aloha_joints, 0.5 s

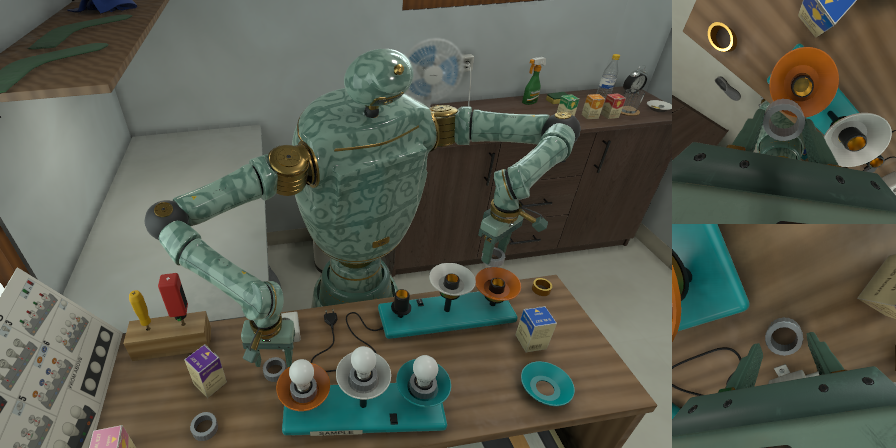R joints 77 88 -88 118 -126 86 -143, 365 -430 42, -1 0 -100, -50 -87 0, 62. L joints 109 44 -98 119 -116 103 53, 429 164 166, -1 -1 -100, 18 -98 1, 53. Torso joints 279. Base. Camera 1027 -581 949, -71 35 -61, 47 88 -3
[1.909, 0.759, -1.710, 2.074, -2.030, 1.793, 0.925, 0.48, 1.352, 1.531, -1.539, 2.066, -2.194, 1.506, -2.495, 0.57, 0.279, 0.000, 0.000, 0.000]

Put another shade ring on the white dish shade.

[1.910, 0.760, -1.710, 2.074, -2.029, 1.794, 0.925, 0.44, 1.314, 1.510, -1.559, 2.041, -2.202, 1.440, -2.462, 0.57, 0.280, 0.000, 0.000, 0.000]
